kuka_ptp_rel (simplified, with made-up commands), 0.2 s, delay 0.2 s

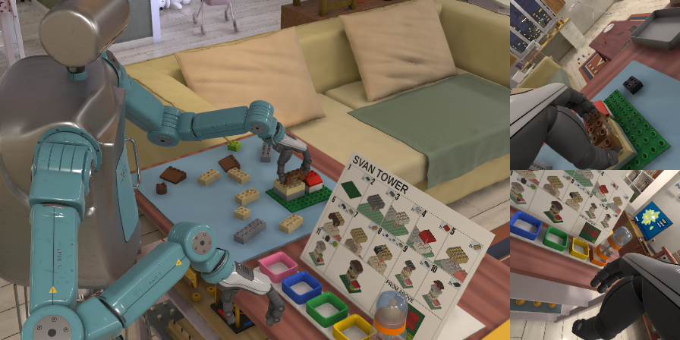R joints -3 60 -1 138 37 -77 42, 385 -321 947, 0 0 -100, 100 0 0, 57, tips 15 10 124, 21 83 125, 4 83 125. L joints 34 30 -25 97 9 -87 52, 551 313 888, 0 0 -100, -87 -49 0, 58, tips 15 -10 124, 21 -83 126, 4 -83 125. Torso joints 338. Base. Camera 308 -1316 1852, 7 86 -50, 100 -8 1

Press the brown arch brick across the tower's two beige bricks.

R: GRIP(57.4)
L: PTP_REL {A1 0.17, A2 -0.45, A3 -0.62, A4 -1.23, A5 -0.70, A6 0.42, A7 0.00}
L: GRIP(42.6)
